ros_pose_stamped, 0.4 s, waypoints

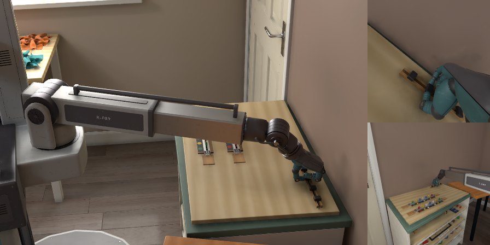R 803 -366 801, 1 0 -100, 97 -23 1, 2, tips 18 31 104, 20 61 103, 6 34 83, -9 30 75, -17 31 66. Base. Camera 72 -1527 1793, 23 84 -50, 96 -29 -3
pose: {position: {x: 0.8026, y: -0.3657, z: 0.8007}, orientation: {x: 0.786, y: 0.619, z: 0.004, w: 0.005}}
gripper: {position: 0.0017}
thumb: {thumb_x: 0.0181, thumb_y: 0.0311, thumb_z: 0.1040}
index: {index_x: 0.0199, index_y: 0.0610, index_z: 0.1028}
middle: {middle_x: 0.0064, middle_y: 0.0345, middle_z: 0.0827}
ring: {ring_x: -0.0085, ring_y: 0.0301, ring_z: 0.0748}
little: {little_x: -0.0172, little_y: 0.0313, little_z: 0.0662}
base: {forward: 0.0000, left: 0.0000, turn_left: 0.000}

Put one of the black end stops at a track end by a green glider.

pose: {position: {x: 0.8024, y: -0.3652, z: 0.8129}, orientation: {x: 0.786, y: 0.618, z: -0.002, w: 0.003}}
gripper: {position: 0.0000}
thumb: {thumb_x: 0.0177, thumb_y: 0.0353, thumb_z: 0.1017}
index: {index_x: 0.0191, index_y: 0.0563, index_z: 0.1023}
middle: {middle_x: 0.0064, middle_y: 0.0322, middle_z: 0.0760}
ring: {ring_x: -0.0084, ring_y: 0.0285, ring_z: 0.0686}
little: {little_x: -0.0156, little_y: 0.0302, little_z: 0.0595}
base: {forward: -0.0003, left: 0.0000, turn_left: 0.000}
